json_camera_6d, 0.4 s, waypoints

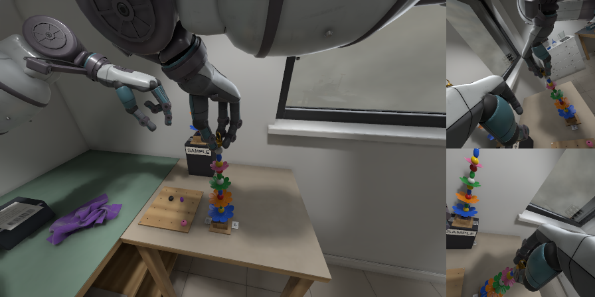R -12 -18 344, 2 85 53, 71 -39 59, 8, tips 21 43 152, 34 72 154, 9 71 154. L -185 -76 429, 28 80 53, -94 33 0, 13, tips 21 -34 153, 23 -82 155, 8 -54 93. Base. Head 10 30. Camera 1270, 0 -87 -50
{"right": {"position": [-0.012, -0.018, 0.344], "rotation": [-0.704, -0.361, 0.611, 0.710, -0.388, 0.588], "gripper": 0.008, "thumb": [0.021, 0.043, 0.152], "index": [0.034, 0.072, 0.154], "middle": [0.009, 0.071, 0.154]}, "left": {"position": [-0.185, -0.076, 0.429], "rotation": [0.178, 0.496, -0.850, -0.944, 0.331, -0.004], "gripper": 0.013, "thumb": [0.021, -0.034, 0.153], "index": [0.023, -0.082, 0.155], "middle": [0.008, -0.054, 0.093]}, "base": [0.000, 0.000, 0.000], "head": [0.171, 0.522]}

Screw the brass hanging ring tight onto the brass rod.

{"right": {"position": [-0.008, -0.017, 0.343], "rotation": [-1.000, -0.014, 0.012, 0.018, -0.541, 0.841], "gripper": 0.013, "thumb": [0.021, 0.040, 0.152], "index": [0.034, 0.075, 0.155], "middle": [0.009, 0.075, 0.154]}, "left": {"position": [-0.183, -0.076, 0.428], "rotation": [0.178, 0.497, -0.849, -0.944, 0.330, -0.005], "gripper": 0.014, "thumb": [0.021, -0.034, 0.153], "index": [0.023, -0.081, 0.155], "middle": [0.008, -0.054, 0.093]}, "base": [0.000, 0.000, 0.000], "head": [0.171, 0.522]}
